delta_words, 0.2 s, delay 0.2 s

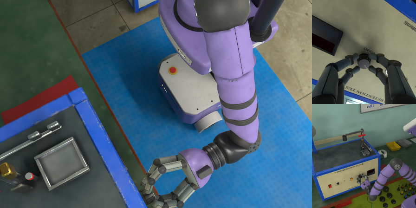R -3 772 51, -87 0 -50, 43 50 -75, 22, tips 18 -19 146, 18 19 147, -18 19 147, -18 -19 147. Camera 961, 1 95 32, 100 -1 0

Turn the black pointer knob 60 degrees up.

R left 3 near 2 tipaway 0 close 22t500511497i500484495m500484495r500516495
